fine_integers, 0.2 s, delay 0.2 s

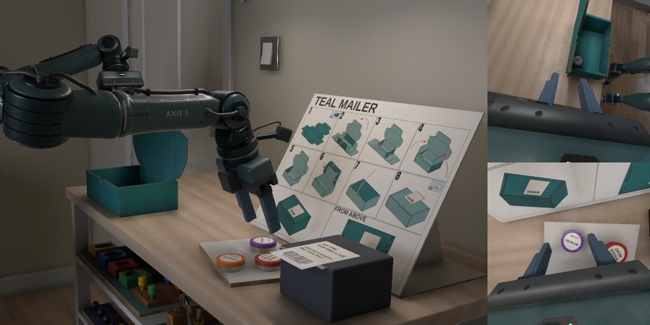R 601 -442 912, 36 2 -93, 2 -100 -1, 66. L 594 178 1038, 1 -64 -77, -100 -1 0, 36. Base. Camera 43 -1301 1204, 51 84 -18, 86 -52 1
60055,-44232,91173,-30758,-335,-5657,6568,59405,17802,103793,18323,-18113,6591,3598,0,0,0

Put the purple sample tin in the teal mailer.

60058,-44631,87658,-30817,-269,-5593,6068,59419,17784,103780,18322,-18111,6588,3598,-3,4,-2
